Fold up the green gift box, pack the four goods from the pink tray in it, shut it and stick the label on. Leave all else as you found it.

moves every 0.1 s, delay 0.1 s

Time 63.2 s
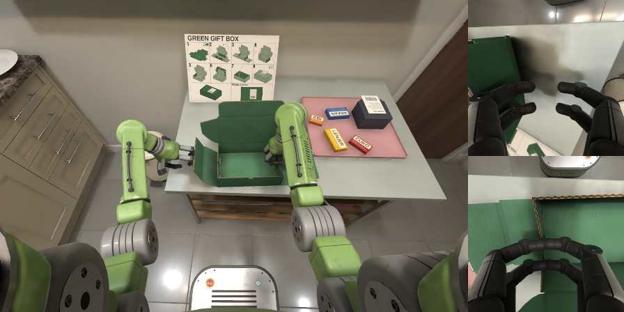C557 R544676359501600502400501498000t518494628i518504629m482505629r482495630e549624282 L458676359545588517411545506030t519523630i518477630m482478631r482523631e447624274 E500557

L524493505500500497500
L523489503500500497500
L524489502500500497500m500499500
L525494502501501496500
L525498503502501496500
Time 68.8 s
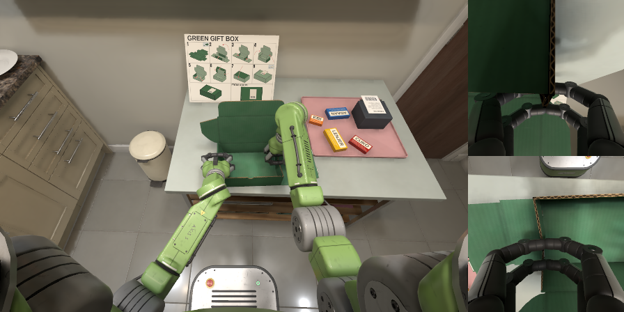C557 R544676359501600502400501498000t518494628i518504629m482505629r482495630e549624282 L486673360498557582400500497009t519509628i518484627m482495629r482505628e450635242 E500557

hold
Lt500490494i500514494m500519488r500481488
L500503502t501489493i500515493m500520487r500480487
hold
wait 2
L500504502
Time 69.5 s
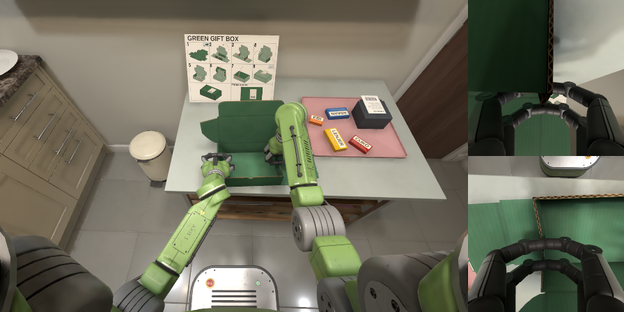C557 R544676359501600502400501498000t518494628i518504629m482505629r482495630e549624282 L486673360498557582400500497009t519508629i518484628m482495630r482505630e450635242 E500557

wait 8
R502515497t500515490i500476481m500474480r500526480 L500507502500500502500i500515494
R502514497t500513492i500478484m500477483r500523483 L499510502500501503500i500514495m500519487r500481487
R501513497t500512493i500480486m500479485r500522485 L499514502499501504500t499490494i500513496m500519488r500481488
R501511497t500511494i500481487m500480486r500520486 L499517502499501504500i500512496m500518488r500482488
R501510497t500510494i500482488m500481487r500519487 L500519502500500504500t500492496i500514494
